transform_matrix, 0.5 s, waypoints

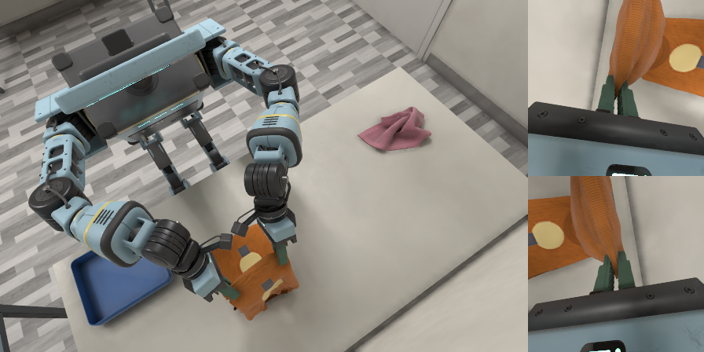R 749 -67 268, 55 22 -81, 83 -1 56, 8. L 747 67 271, 56 -22 -80, -82 1 -58, 7. Base. Camera 866 4 999, -39 18 -90, 53 84 -7
right matrix: -0.117 0.830 0.546 0.749 0.974 -0.010 0.225 -0.067 0.192 0.558 -0.807 0.268; gripper: 0.008
left matrix: -0.131 -0.815 0.564 0.747 -0.976 0.008 -0.216 0.067 0.171 -0.579 -0.797 0.271; gripper: 0.007
base: 0.000 0.000 0.000

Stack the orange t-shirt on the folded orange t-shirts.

right matrix: -0.120 0.821 0.558 0.740 0.974 -0.010 0.224 -0.066 0.190 0.571 -0.799 0.247; gripper: 0.005
left matrix: -0.134 -0.807 0.575 0.737 -0.976 0.008 -0.216 0.068 0.169 -0.590 -0.789 0.250; gripper: 0.005
